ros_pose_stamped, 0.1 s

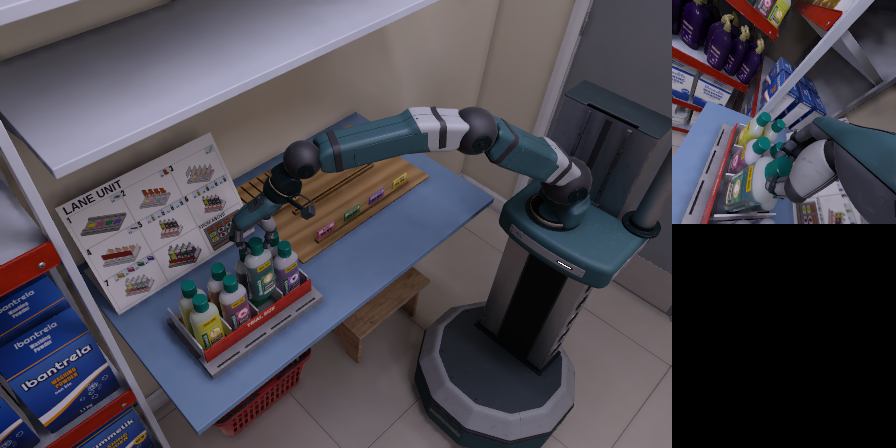R 726 -346 1111, 0 0 -100, 88 -48 0, 24, tips 15 26 124, 21 66 125, 4 66 125. Base. Camera 1146 356 2022, -47 -50 -72, -74 68 1
pose: {position: {x: 0.7262, y: -0.3457, z: 1.1114}, orientation: {x: 0.859, y: 0.511, z: 0.000, w: 0.001}}
gripper: {position: 0.0244}
thumb: {thumb_x: 0.0150, thumb_y: 0.0263, thumb_z: 0.1243}
index: {index_x: 0.0209, index_y: 0.0657, index_z: 0.1254}
middle: {middle_x: 0.0038, middle_y: 0.0658, middle_z: 0.1254}
base: {forward: 0.0000, left: 0.0000, turn_left: 0.000}

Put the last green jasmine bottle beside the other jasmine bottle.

pose: {position: {x: 0.7249, y: -0.3458, z: 1.1102}, orientation: {x: 0.860, y: 0.510, z: -0.001, w: 0.002}}
gripper: {position: 0.0097}
thumb: {thumb_x: 0.0164, thumb_y: 0.0436, thumb_z: 0.1197}
index: {index_x: 0.0203, index_y: 0.0547, index_z: 0.1226}
middle: {middle_x: 0.0041, middle_y: 0.0598, middle_z: 0.1233}
base: {forward: -0.0001, left: 0.0000, turn_left: 0.000}
